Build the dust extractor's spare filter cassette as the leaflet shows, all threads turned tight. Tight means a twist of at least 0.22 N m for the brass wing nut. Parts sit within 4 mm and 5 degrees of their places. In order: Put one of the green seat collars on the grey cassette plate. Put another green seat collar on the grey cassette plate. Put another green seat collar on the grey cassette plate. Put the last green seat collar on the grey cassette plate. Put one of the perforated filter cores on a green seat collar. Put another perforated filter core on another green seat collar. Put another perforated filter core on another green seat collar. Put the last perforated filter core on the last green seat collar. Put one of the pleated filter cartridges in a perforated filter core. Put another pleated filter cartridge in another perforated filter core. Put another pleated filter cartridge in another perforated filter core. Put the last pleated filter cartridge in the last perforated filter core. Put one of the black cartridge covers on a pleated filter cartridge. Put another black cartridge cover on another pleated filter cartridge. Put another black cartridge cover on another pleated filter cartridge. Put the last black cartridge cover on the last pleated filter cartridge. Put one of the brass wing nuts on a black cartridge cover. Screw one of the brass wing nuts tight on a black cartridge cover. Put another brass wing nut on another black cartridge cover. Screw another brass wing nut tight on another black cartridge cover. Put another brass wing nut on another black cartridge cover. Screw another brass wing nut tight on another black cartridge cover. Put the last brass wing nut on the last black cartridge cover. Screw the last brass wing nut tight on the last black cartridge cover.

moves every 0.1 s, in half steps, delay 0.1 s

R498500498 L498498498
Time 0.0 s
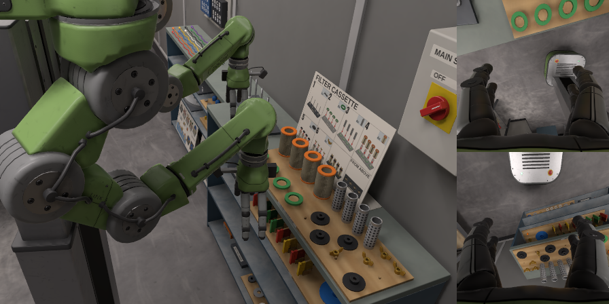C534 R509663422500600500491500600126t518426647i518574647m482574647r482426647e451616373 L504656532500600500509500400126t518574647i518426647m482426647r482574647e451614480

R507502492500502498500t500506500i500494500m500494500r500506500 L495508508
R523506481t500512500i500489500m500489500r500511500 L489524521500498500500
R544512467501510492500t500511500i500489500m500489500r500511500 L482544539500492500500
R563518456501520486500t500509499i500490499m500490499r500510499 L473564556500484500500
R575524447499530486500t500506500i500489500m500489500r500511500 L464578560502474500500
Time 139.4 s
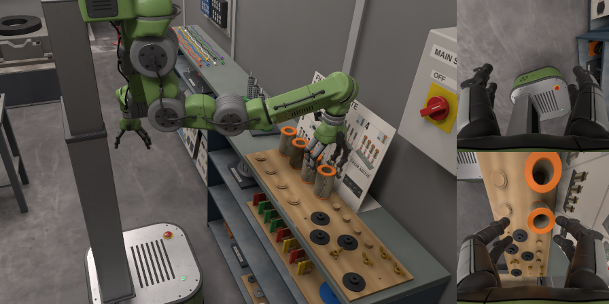C534 R571680497500600501593500535074t518455647i518545647m482545647r482455646e496637496 L390762640500600500600500499126t518574647i518426647m482426647r482574647e418674574

B497557499
B496562499
B496565500
B496566500
B496565500
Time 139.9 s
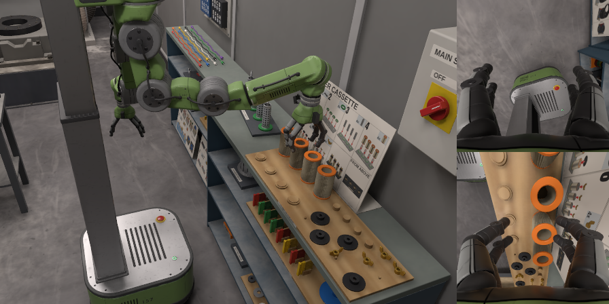C534 R557680528500600500594500535074t518455647i518545647m482545647r482455646e481637529 L377762671500600500600500499126t518574647i518426647m482426647r482574647e403674607

B496564499
B496559500
B496553500
B497545500
B498536499
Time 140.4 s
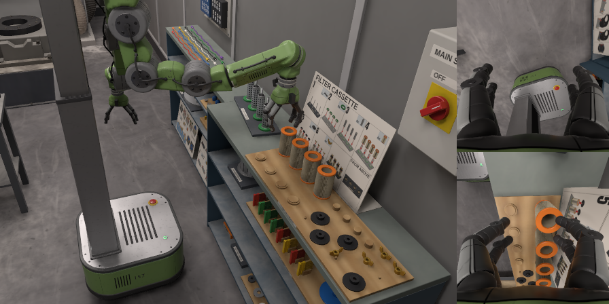C534 R543679557500600500594500535074t518455647i518545647m482545647r482455646e468637556 L364762699500600500600500499126t518574647i518426647m482426647r482574647e390674634

B499526500
B499516500
hold
hold
hold
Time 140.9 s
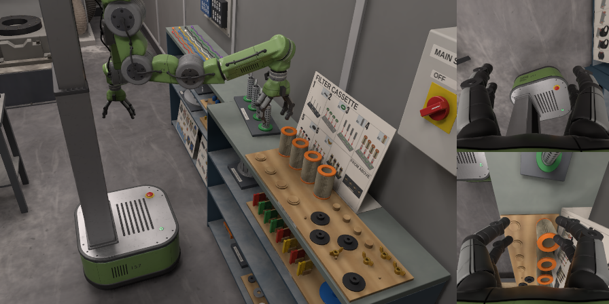C534 R540679566500600500594500535074t518455647i518545647m482545647r482455646e465637563 L360762708500600500600500499126t518574647i518426647m482426647r482574647e387674641

hold
hold
hold
R513496491
R535498476
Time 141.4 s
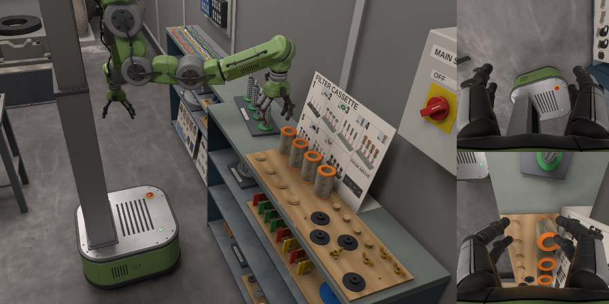C534 R540680565500600500594500535074t518455647i518545647m482545647r482455646e466637562 L360762708500600500600500499126t518574647i518426647m482426647r482574647e388674641

R552498463
R558500460
R546498469
R529496480
R511496491
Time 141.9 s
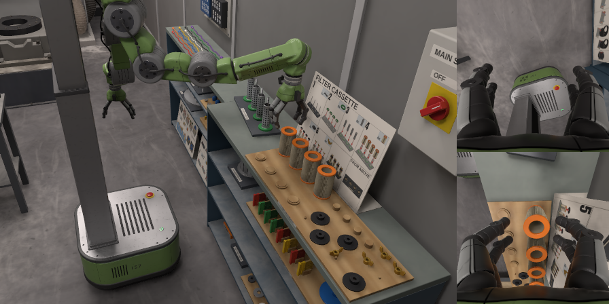C534 R552680557499600500594501535074t518455647i518545647m482545647r482455646e478632559 L360762708500600500600500499126t518574647i518426647m482426647r482574647e388674641

hold
hold
hold
R500514498t500503500i500498500m500498500r500503500
R502530498t500505500i500495500m500496500r500505500
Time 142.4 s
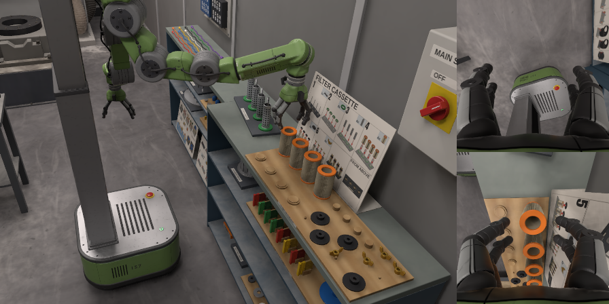C534 R553679556500600500594500535074t518455647i518545647m482545647r482455646e478632559 L360762708500600500600500499126t518574647i518426647m482426647r482574647e388674641

R500542500t500505500m500496500r500506500
R498542500i500495500m500496500
R498534500t500503500i500496500m500496500r500505500
R498522500t500507499i500490499m500490499r500510499
R498510500t500501500i500498499m500498499r500502500
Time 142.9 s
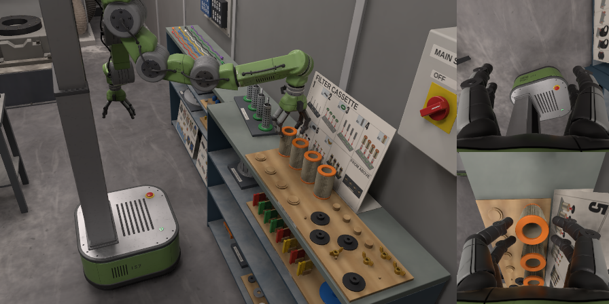C534 R554689556500600500594500535061t518462646i518539647m482540647r482462646e478637559 L360762708500600500600500499126t518574647i518426647m482426647r482574647e388674641

Rt500498501i500502500m500501500r500497501
Rt500496501r500495501
Rt500498500
Rt500503500i500497500m500497500r500503500
Rt500509500i500491500m500491500r500509500
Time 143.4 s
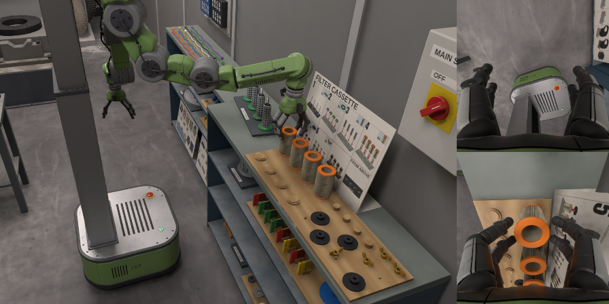C534 R554690556500600500594500535061t518461647i518538647m482538647r482462647e477637559 L360762708500600500600500499126t518574647i518426647m482426647r482574647e388674641

Rt500512500i500488500m500488500r500512500
Rt500512500i500488500m500488500r500511500
Rt500505499i500494499m500494499r500506499
Rt500507497i500489497m500489497r500511497
Rt500512496i500483495m500483495r500517495
hold
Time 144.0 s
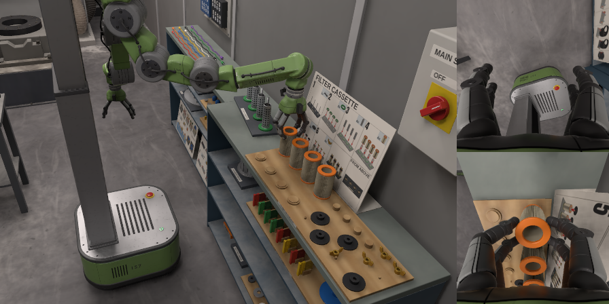C534 R554690556500600500594500535041t519471646i518529647m482529647r482472647e477638559 L360762708500600500600500499126t518574647i518426647m482426647r482574647e388674641

R498494500
R498478500
R498454500
R496424504
R495402508
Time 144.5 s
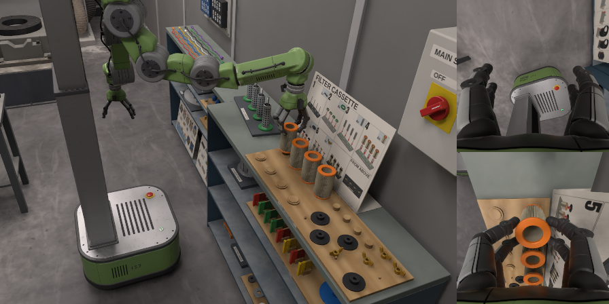C534 R554682556500600500594500535041t519472646i518529646m482528647r482472647e478634559 L360762708500600500600500499126t518574647i518426647m482426647r482574647e388674641

R492394527
R487398547
R480410569e492434533 Le500500498
R475424584e486434539 Le500502500
R470440596e487452543
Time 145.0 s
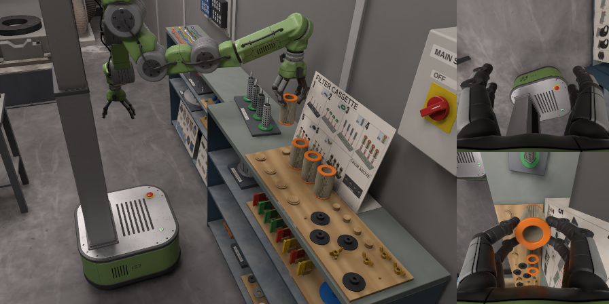C534 R551660567501600500594499535041t519472646i518529646m482528647r482472647e478622563 L360762708500600500600500499126t518574647i518426647m482426647r482574647e388674641

R470452602e487466547 Le500498502
R471464606e489476547
R469472606e489480549 Le500500500
R469478608e491486549
R469482608e489482549 Le500504500
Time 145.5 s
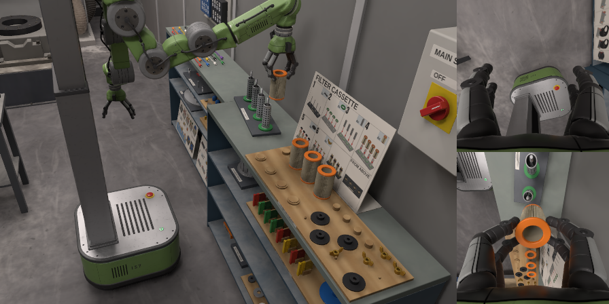C534 R544650594500600500594500535041t519472646i518529646m482528647r482472647e474613574 L360762708500600500600500499126t518574647i518426647m482426647r482574647e387673641

R469486610e491484551
R467490610e493490553
R467494610
R469496608
R469496608e500496556
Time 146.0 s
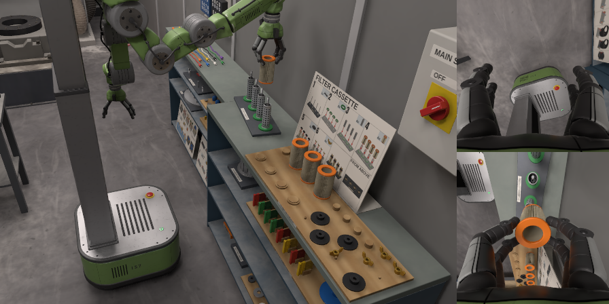C534 R535647626500600499594500535041t519472646i518529646m482528647r482472647e472610591 L360762708500600500600500499126t518574647i518426647m482426647r482574647e388674641

R469498608e498490558
R469500608e496490560
R469502606
R472506596
R477508578
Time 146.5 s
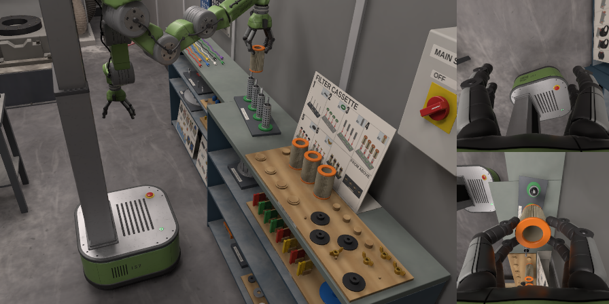C534 R528648652500600499594501535041t519472646i518529646m482528647r482472647e471608604 L360762708500600500600500499126t518574647i518426647m482426647r482574647e388674641

R485512551
R492510527
R497506508
hold
R498500496
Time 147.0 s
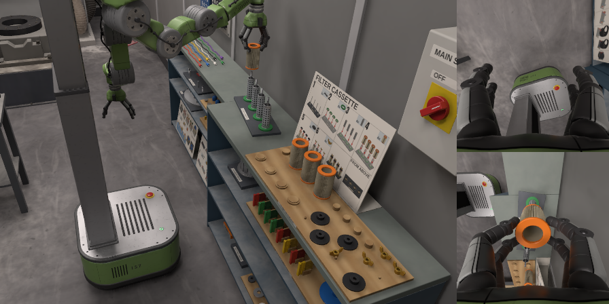C534 R526650662500600500594500535041t519472646i518529646m482528647r482472647e471609611 L360762708500600500600500499126t518574647i518426647m482426647r482574647e388674641

hold
hold
hold
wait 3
R498514498
R496532498
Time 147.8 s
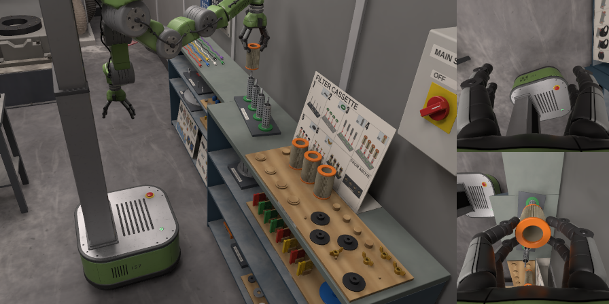C534 R526651662500600500594500535041t519472646i518529646m482528647r482472647e471610611 L360762708500600500600500499126t518574647i518426647m482426647r482574647e388674641

R496548498
R498552496
R498542496
R498528496
R498524498
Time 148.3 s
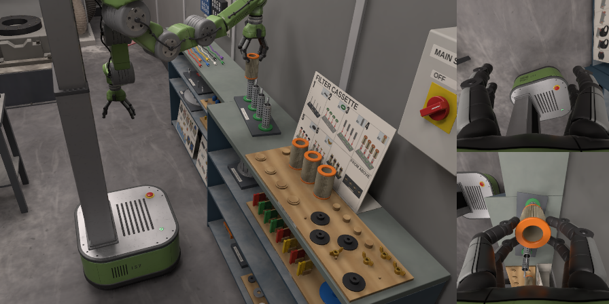C534 R525663662500600500594500535041t519472646i518529646m482528647r482472647e470619611 L360762708500600500600500499126t518574647i518426647m482426647r482574647e388674641

R498534498
R500554496
R500576496
R500584496
R498576498e494532494
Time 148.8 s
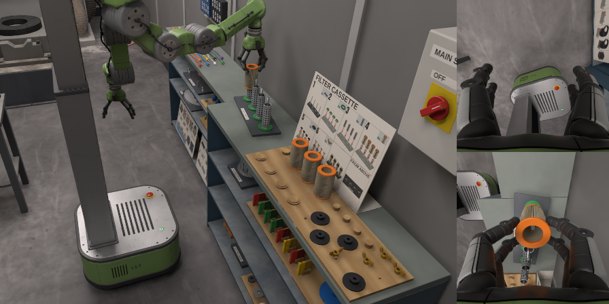C534 R525679662500600499594501535041t519472646i518529646m482528647r482472647e470628610 L360762708500600500600500499126t518574647i518426647m482426647r482574647e388674641

R498554498
R498532498
R498514498
hold
hold
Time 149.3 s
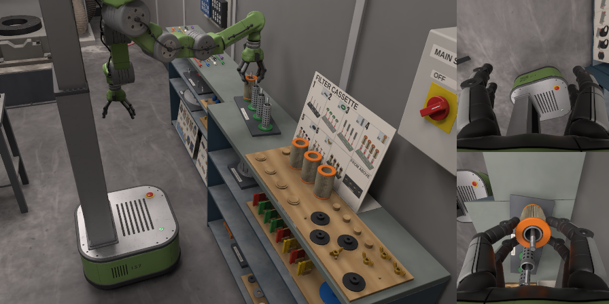C534 R525687662500600500594500535041t519472646i518529646m482528647r482472647e469631609 L360762708500600500600500499126t518574647i518426647m482426647r482574647e388674641

hold
hold
R500498496
R500498494t499510497i501483495m501484495r501516495
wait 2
Ri501484496m501485496r501516496
hold
Rt500505499i501492498m501492498r501508498
R498500498t501500500i500499500m500499500r500501500
Rt500499500i500501500m500501500r500499500
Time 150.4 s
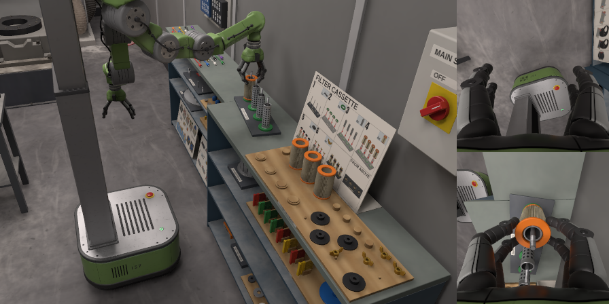C534 R525687662500600500594500535042t519470646i518529646m482529646r482471646e469631609 L360762708500600500600500499126t518574647i518426647m482426647r482574647e388674641

R498500498t500499500i500501500m500501500r500499500
Rt499498500i500502500m500502500r500498500
Rt500497500i500502500m500503500r500498500
R500486496t500491500i500509500m500509500r500491500
R500466496t500487500i500514500m500514500r500486500
R495444490i500512500
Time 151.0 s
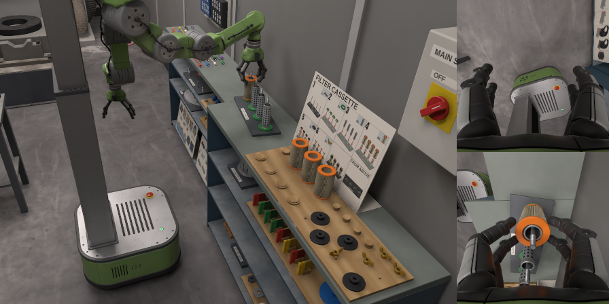C534 R525684662500600500594500535061t519461647i518538647m482538647r482462647e469630609 L360762708500600500600500499126t518574647i518426647m482426647r482574647e388674641

R491432477
R483432451
R477444419r500499500
R475462395e470504436 Le500502500
R483474385e465490428 Le500502498
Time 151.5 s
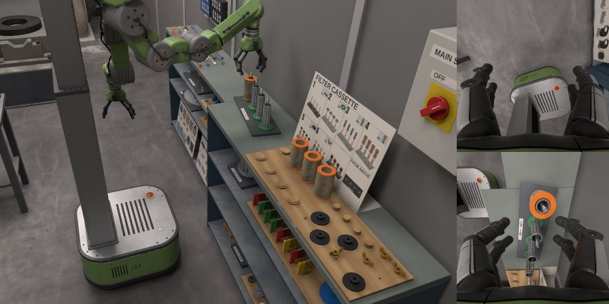C534 R521670647501600501594499535074t518455647i518545647m482545646r482455647e464630599 L360762708500600500600500499126t518574647i518426647m482426647r482574647e388674641

R493484382e470480430 Le500502500
R503492382e474478432 Le500500498
R511498381e478482437 Le500500498
R517500381e488490443
R523504382e495496448
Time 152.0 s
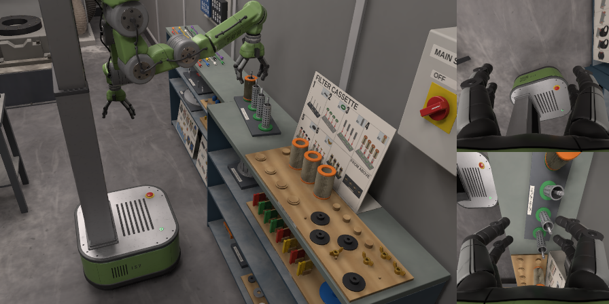C534 R522667617501600501594499535074t518455647i518545647m482545646r482455647e457627582 L360762708500600500600500499126t518574647i518426647m482426647r482574647e388674641

R527506384e499496454 Le500498502
R533508384e507498457
R537508385e516500461
R541508387e522498463
R543510391e526498464
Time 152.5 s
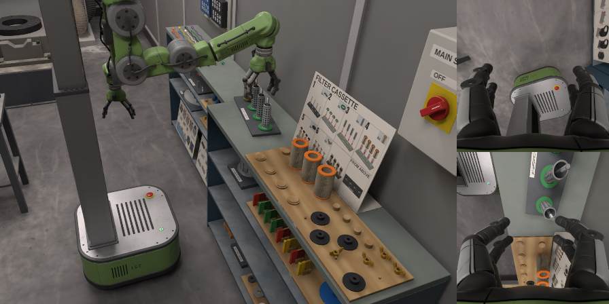C534 R530669590500600501594500535074t518455647i518545647m482545646r482455647e458627573 L360762708500600500600500499126t518574647i518426647m482426647r482574647e388674641

R545512395e532496464
R549512395e536494464
R553512394e542492463
R556512398e544490461
R558514400e552492461 Le498496500
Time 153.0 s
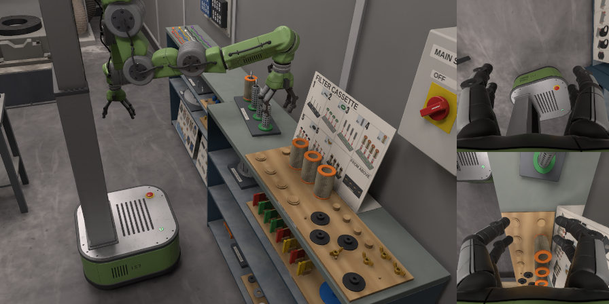C534 R545673561499600501594501535074t518455647i518545647m482545646r482455647e469625561 L360762708500600500600500499126t518574647i518426647m482426647r482574647e388675641

R560514402e553492459
R558516408 Le498496500
R553520420
R542516441
R526518464
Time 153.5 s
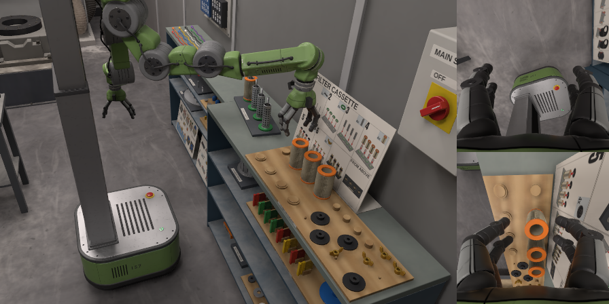C534 R559678539499600501594501535074t518455647i518545647m482545646r482455647e483621550 L360762708500600500600500499126t518574647i518426647m482426647r482574647e388674641

R511510485
hold
hold
R498498502
hold
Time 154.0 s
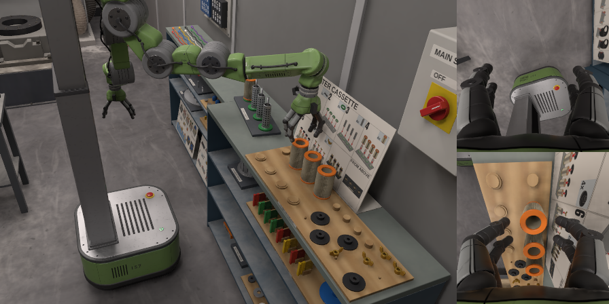C534 R560679537500600500594500535074t518455647i518545647m482545646r482455647e485621549 L360762708500600500600500499126t518574647i518426647m482426647r482574647e388674641

R500508500t500505500i500495500m500495500r500505500
R502522500
R502534500t500505500i500495500m500495500r500505500
R500540500i500496500m500496500r500504500
R498538500t500507499i500490499m500490499r500510499
